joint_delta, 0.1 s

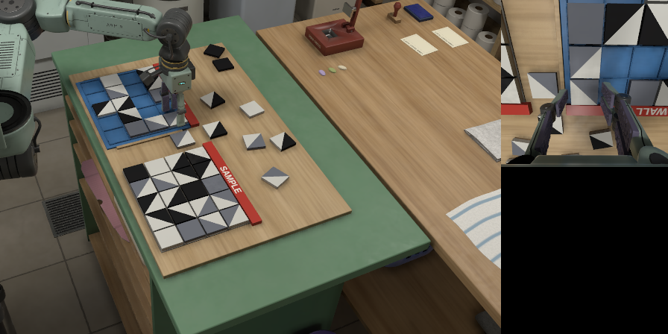R joints -77 104 81 114 -107 -92 -38, 642 134 47, 0 0 -100, 0 100 0, 56. Torso joints 618. Base. Camera 192 -1008 1081, 37 61 -70, 89 -45 8

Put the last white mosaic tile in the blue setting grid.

R518508491472490487503500 B500500500
